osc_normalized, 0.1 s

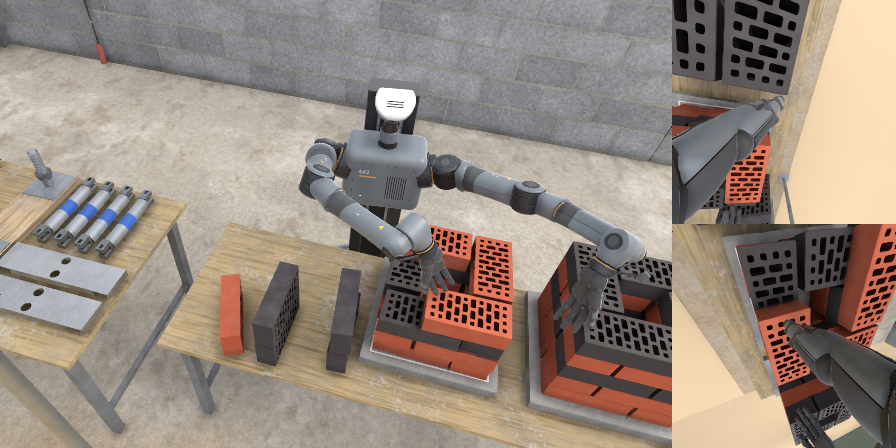R 622 207 414, 65 66 -38, -58 10 -81, 28, tips 58 103 74, 33 143 96, 6 153 102, -22 145 97. L 662 506 448, 68 -67 -30, 16 -26 95, 28, tips 58 -103 74, 33 -143 96, 6 -153 101, -22 -144 97. Base. Camera 1408 -45 1455, -69 -6 -72, -13 99 5

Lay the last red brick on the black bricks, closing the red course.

[0.000, 0.000, 0.000, 0.000, 0.000, 0.000, 0.42, 0.000, 0.000, 0.000, 0.000, 0.000, 0.000, 0.000, 0.000, 0.000, 0.000, 0.000, 0.000, 0.000, 0.000, 0.000, 0.000, 0.000, 0.000, 0.41, 0.000, 0.000, 0.000, 0.000, 0.000, 0.000, 0.000, 0.000, 0.000, 0.000, 0.000, 0.000, -0.009, 0.000, -0.005]
